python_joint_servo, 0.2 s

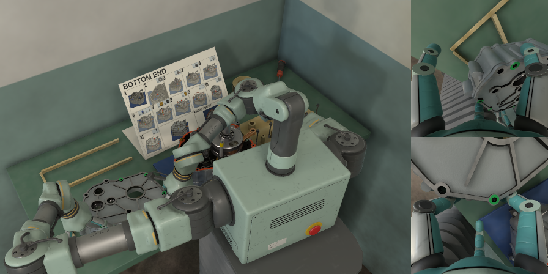R joints 84 -7 -106 107 -136 81 -27, 336 171 67, 11 22 -97, 56 -82 -12, 75, tips 0 -46 146, 39 22 147, -40 24 146. L joints 78 91 -99 115 -108 70 3, 344 444 74, 11 -23 -97, 99 3 11, 142, tips 0 84 146, 71 -41 147, -75 -45 144. Torso joints 353. Base. Camera -555 472 1295, 64 -30 -70, -42 -91 0
right.servo_j([1.473, -0.129, -1.852, 1.863, -2.374, 1.415, -0.471])
right.gripper.move(0.075)
right.move_thumb(0.000, -0.046, 0.146)
right.move_index(0.039, 0.022, 0.147)
right.move_middle(-0.040, 0.024, 0.146)
left.servo_j([1.363, 1.585, -1.722, 2.011, -1.889, 1.227, 0.053])
left.gripper.move(0.142)
left.move_thumb(0.000, 0.084, 0.146)
left.move_index(0.071, -0.041, 0.147)
left.move_middle(-0.075, -0.045, 0.144)
torso.move(0.353)
base.move(0.000, 0.000, 0.000)

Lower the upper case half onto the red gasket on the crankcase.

right.servo_j([1.565, -0.142, -1.792, 1.900, -2.335, 1.461, -0.470])
right.gripper.move(0.103)
right.move_thumb(0.000, -0.069, 0.145)
right.move_index(0.060, 0.021, 0.145)
right.move_middle(-0.040, 0.023, 0.146)
left.servo_j([1.408, 1.623, -1.659, 2.114, -1.896, 1.300, 0.015])
left.gripper.move(0.137)
left.move_thumb(0.000, 0.055, 0.152)
left.move_middle(-0.062, -0.013, 0.150)
base.move(0.000, 0.000, 0.001)
